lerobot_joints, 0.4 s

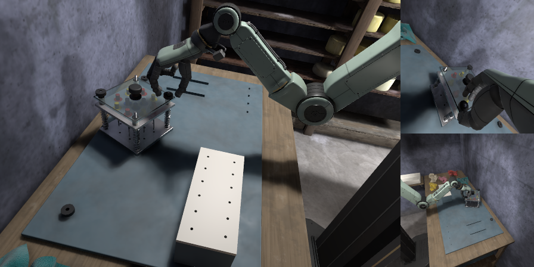R joints 6 25 103 10 -88 -12, 708 -8 1051, 7 1 -100, 98 17 7, 38, tips 20 27 149, 31 84 150, 8 85 150, -13 48 80. Torso joints 732. Base. Camera 547 664 1493, 5 -75 -66, -98 -17 12
{"j1.pos": 5.8, "j2.pos": 24.6, "j3.pos": 103.1, "j4.pos": 9.9, "j5.pos": -87.8, "j6.pos": -12.1, "grip.pos": 33, "thumb_x.pos": 19.6, "thumb_y.pos": 27.3, "thumb_z.pos": 148.6, "index_x.pos": 30.9, "index_y.pos": 84.5, "index_z.pos": 150.3, "middle_x.pos": 8.1, "middle_y.pos": 85.1, "middle_z.pos": 149.9, "ring_x.pos": -13.2, "ring_y.pos": 48.1, "ring_z.pos": 79.6, "t1.pos": 732.4, "forward.pos": 0.0, "left.pos": 0.0, "turn_left.pos": 0.0}

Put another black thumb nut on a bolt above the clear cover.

{"j1.pos": 5.8, "j2.pos": 25.5, "j3.pos": 103.9, "j4.pos": 9.9, "j5.pos": -89.5, "j6.pos": -11.8, "grip.pos": 33, "thumb_x.pos": 19.6, "thumb_y.pos": 26.7, "thumb_z.pos": 148.7, "index_x.pos": 30.9, "index_y.pos": 84.4, "index_z.pos": 150.3, "middle_x.pos": 8.1, "middle_y.pos": 85.0, "middle_z.pos": 149.9, "ring_x.pos": -13.3, "ring_y.pos": 48.1, "ring_z.pos": 79.8, "t1.pos": 732.4, "forward.pos": 0.0, "left.pos": 0.0, "turn_left.pos": 0.0}
